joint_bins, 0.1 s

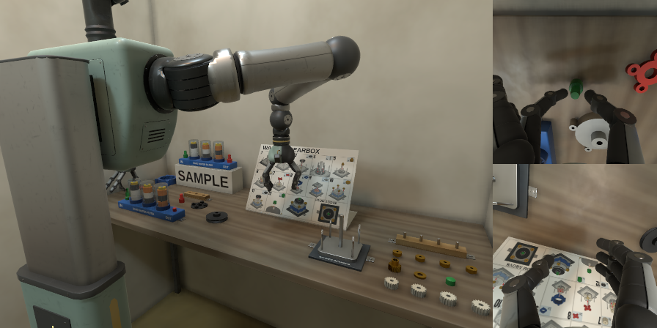R joints 108 59 -120 115 -73 2 43, 460 -324 984, 0 -1 -100, -20 98 -1, 66, tips 0 -43 145, 23 41 146, 0 42 146, -23 41 146. L joints 88 45 -126 52 -63 20 -91, 568 523 865, -8 3 -100, 97 -21 -9, 25, tips 0 24 145, 23 -103 129, 0 -19 146, -23 -99 132. Torso joints 813. Base. Camera -486 -590 1291, 90 38 -22, 38 -92 -3

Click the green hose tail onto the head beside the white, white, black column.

128 128 128 128 128 128 128 134 128 128 128 128 128 128 128 128 128 128 128 128 127 127 128 127 129 128 128 33 128 127 128 128 128 128 128 129 128 128 128 128 128 128 128 128
